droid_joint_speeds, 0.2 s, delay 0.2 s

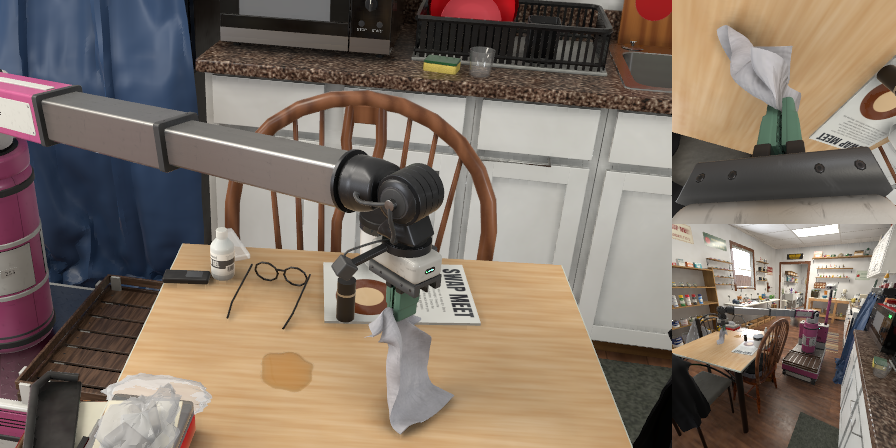R joints 30 97 350 363 1 -97 101, 1020 -618 892, 1 1 -100, -76 65 0, 2. Camera 1086 -1605 1533, -15 88 -46, 98 18 3

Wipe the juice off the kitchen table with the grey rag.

[0.04, -0.08, -0.041, -0.042, 0.01, 0.06, -0.75, 1.00]
